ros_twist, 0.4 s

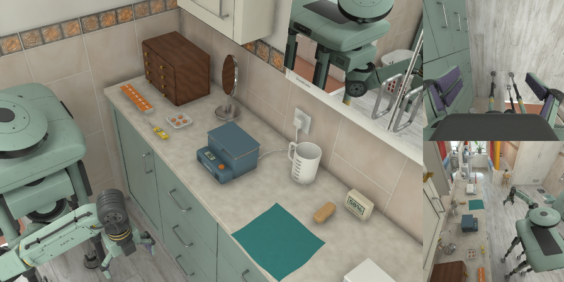R 598 126 949, 1 5 -100, 4 -100 -5, 120. Camera 1259 -57 1965, -62 43 -65, 57 82 0

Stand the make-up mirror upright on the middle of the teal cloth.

twist: {linear: {x: -0.139, y: 0.195, z: 0.003}, angular: {x: 0.39, y: -0.12, z: 0.31}}
gripper: {position: 0.120}
